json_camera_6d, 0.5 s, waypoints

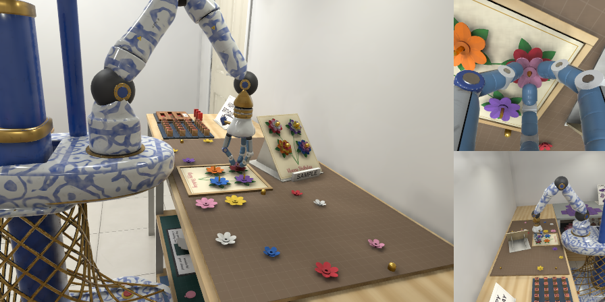R 37 33 1019, -8 95 32, 98 2 19, 20, tips 0 -16 147, 16 9 147, -16 10 147. Base. Camera 402, 7 -95 -32
{"arm": {"position": [0.037, 0.033, 1.019], "rotation": [-0.177, -0.326, 0.929, 0.981, 0.018, 0.193], "gripper": 0.020, "thumb": [0.000, -0.016, 0.147], "index": [0.016, 0.009, 0.147], "middle": [-0.016, 0.010, 0.147]}, "base": [0.000, 0.000, 0.000]}

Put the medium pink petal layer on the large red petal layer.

{"arm": {"position": [0.037, 0.038, 1.020], "rotation": [-0.177, -0.327, 0.928, 0.981, 0.016, 0.193], "gripper": 0.041, "thumb": [0.000, -0.029, 0.147], "index": [0.025, 0.014, 0.147], "middle": [-0.025, 0.014, 0.147]}, "base": [0.000, 0.000, 0.000]}
